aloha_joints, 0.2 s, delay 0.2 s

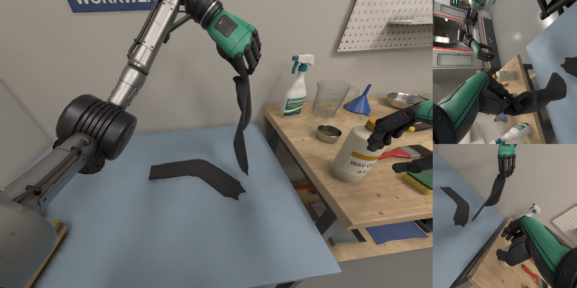R joints 67 96 -40 137 98 -51 12, 411 -213 1112, 21 15 -97, 79 55 26, 30, tips 15 24 124, 21 69 125, 4 69 125, -13 70 122, -28 72 109. L joints 88 16 -32 64 89 -104 -98, 589 62 1184, 50 -32 -80, 65 75 10, 0, tips 16 -41 124, 21 -52 126, 3 -47 125, -13 -47 121, -28 -49 109. Torso joints 253. Base. Head 14 33. Camera 137 22 1316, 75 20 -63, 24 -97 -3
[1.538, 0.285, -0.552, 1.114, 1.555, -1.809, -1.714, 0.00, 0.016, -0.041, 0.124, 0.021, -0.052, 0.126, 0.003, -0.047, 0.125, -0.013, -0.047, 0.121, -0.028, -0.049, 0.109, 1.177, 1.667, -0.700, 2.383, 1.709, -0.885, 0.203, 0.31, 0.015, 0.024, 0.124, 0.021, 0.069, 0.125, 0.004, 0.069, 0.125, -0.013, 0.070, 0.122, -0.028, 0.072, 0.109, 0.253, 0.000, 0.000, 0.000, 0.244, 0.574]

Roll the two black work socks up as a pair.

[1.555, 0.293, -0.605, 1.133, 1.629, -1.846, -1.837, 0.00, 0.022, -0.081, 0.099, 0.019, -0.025, 0.112, 0.006, -0.035, 0.118, -0.013, -0.047, 0.121, -0.028, -0.050, 0.109, 1.177, 1.667, -0.700, 2.383, 1.708, -0.886, 0.204, 0.31, 0.015, 0.024, 0.124, 0.021, 0.069, 0.125, 0.004, 0.070, 0.125, -0.013, 0.070, 0.122, -0.027, 0.073, 0.109, 0.253, 0.000, 0.000, 0.000, 0.244, 0.574]
